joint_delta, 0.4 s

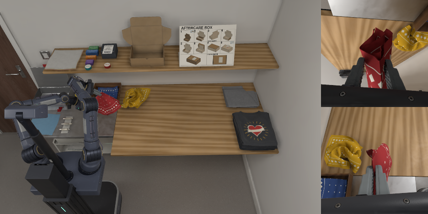R joints -24 35 8 73 -62 99 -60, 531 -188 1159, 17 -66 -73, -99 -12 -12, 4. L joints 14 52 57 94 -39 35 -37, 507 -95 1038, 17 -71 -68, 99 12 12, 34. Torso joints 518. Base. Camera -740 -713 2449, 66 3 -75, 1 -100 -3

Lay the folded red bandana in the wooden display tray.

R500501500499500501500497 L500500500500500501500494 B500500500
